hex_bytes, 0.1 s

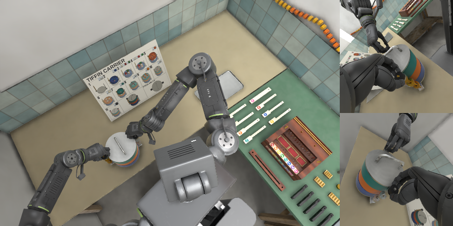R -166 1061 307, -2 100 0, -100 -2 0, 19, tips 10 24 104, 20 55 105, 4 55 104, -9 34 48, -18 34 43. L -308 1059 209, 2 100 2, -82 3 -57, 19, tips 15 -23 104, 20 -56 105, 4 -54 104, -8 -34 48, -18 -33 44. Base. Camera 2026, 0 93 37, 100 0 0

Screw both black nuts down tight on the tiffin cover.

8077FE7FF7FF7FE8C7F2D8008008008008008008008008008008008007FB80D7FB8008008007FF8048A5F3D800800800800800800800800800800800800800800800800800800
